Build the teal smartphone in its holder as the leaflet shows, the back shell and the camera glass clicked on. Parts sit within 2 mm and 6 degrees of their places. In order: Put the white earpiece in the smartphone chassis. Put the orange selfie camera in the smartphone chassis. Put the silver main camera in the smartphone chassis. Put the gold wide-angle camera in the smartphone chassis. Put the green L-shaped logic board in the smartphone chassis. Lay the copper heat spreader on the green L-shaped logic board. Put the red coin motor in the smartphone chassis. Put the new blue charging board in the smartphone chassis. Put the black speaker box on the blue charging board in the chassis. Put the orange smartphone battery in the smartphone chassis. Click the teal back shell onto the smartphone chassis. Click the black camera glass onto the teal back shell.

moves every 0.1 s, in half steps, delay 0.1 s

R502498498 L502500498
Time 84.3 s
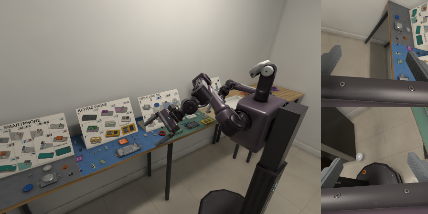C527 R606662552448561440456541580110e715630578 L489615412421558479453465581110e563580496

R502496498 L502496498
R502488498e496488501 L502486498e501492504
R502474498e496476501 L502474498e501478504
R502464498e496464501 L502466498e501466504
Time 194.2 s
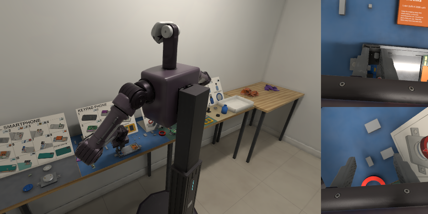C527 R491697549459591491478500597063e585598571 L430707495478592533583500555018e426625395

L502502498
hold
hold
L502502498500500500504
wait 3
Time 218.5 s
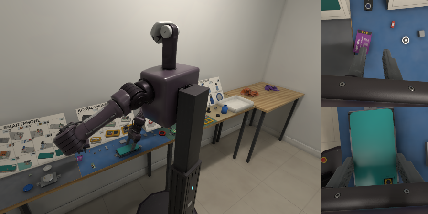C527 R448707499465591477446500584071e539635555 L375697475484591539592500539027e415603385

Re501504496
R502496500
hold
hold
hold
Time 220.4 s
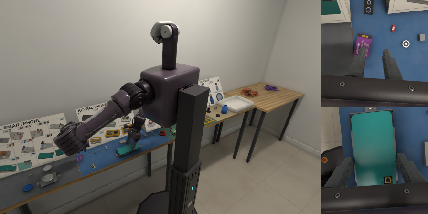C527 R448703500464591478448501586075e541635556 L372697479484591539592499539027e414608390

R559474556502544500500 L462506560
R572486568502556500500 L461506564
R576492571500564500500e598474511 L465508561
R574492570500566500500e591470506 L470514548
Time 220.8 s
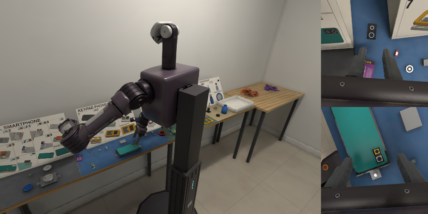C527 R461698513459591493482500598075e561630560 L363699493484591539592499539027e411615405

R571492566502564500500 L479522530
R571494564502564500500 L489528516
R568494563500560500500 L497524507
R566494561500554500500 L502516500
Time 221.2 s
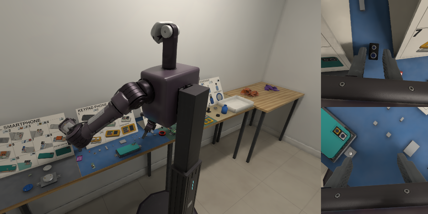C527 R477696527461591513532500595075e576621562 L359705499484591539592499539027e411618413

R563494557500546500500 L502508498
R558494552500538498500 L502502500
R549494544502530498500
R541496535502520500500
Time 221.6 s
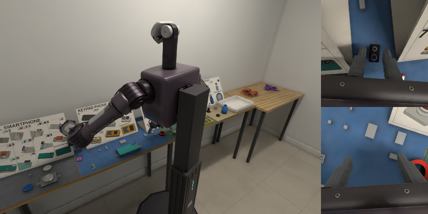C527 R490695540468591525561500579075e585613563 L359707499484591539592500539027e411619413

R531498525500510500500
R521498514500504500500
R511498506
R506500501
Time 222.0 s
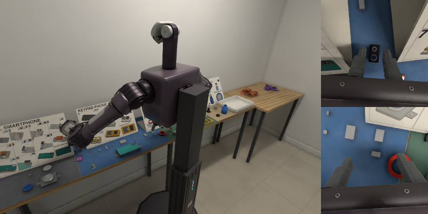C527 R496694545470591527567500574075e588608564 L359707499484591539592500539027e411619413

hold
hold
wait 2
R502502498
hold
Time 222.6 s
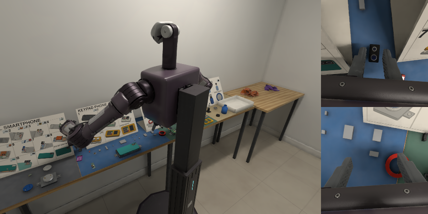C527 R496694545470591527567500574075e588608564 L359707499484591539592500539027e411619413

hold
hold
L502508500
L502518500
L502518500
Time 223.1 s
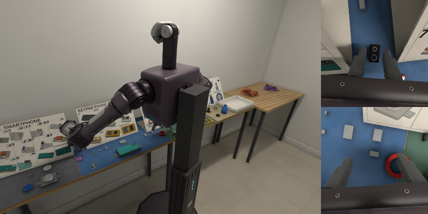C527 R496694545470591527567500574075e588608564 L359708499484591539592500539027e411619414

L502514500
L502508500498500502500
L502504500498500502497
L502500500500500500500
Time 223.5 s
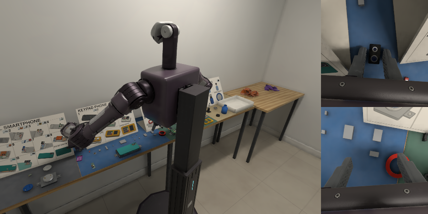C527 R496694545470591527567500574075e588608564 L359711499483591538592501539027e412620415

hold
hold
L502498498500500500497
L502498498500500500497
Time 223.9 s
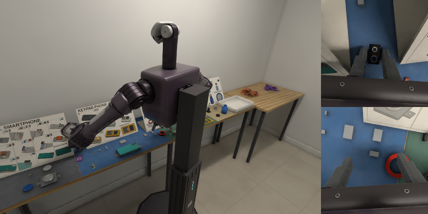C527 R496694545470591527567500574075e588608564 L359711499483591539592500539023e412620415

hold
L502498500500500500497
hold
L502498500500500500497
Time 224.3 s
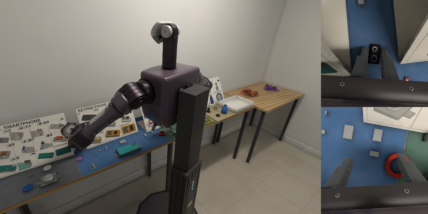C527 R496694545470591527567500574075e588608564 L359711499484591539592500539020e412620415

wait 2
Le505508503
hold
Le511514504
Le515518505
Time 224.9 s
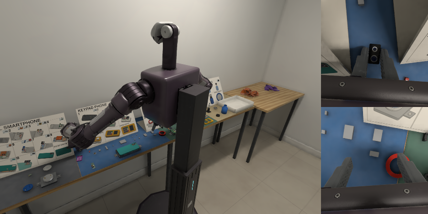C527 R496694545470591527567500574075e588608564 L359711499484591538592500539019e413622415

L504490497
L502472498500498500500
L504452491500492502500
L512440479500482502500e507492458
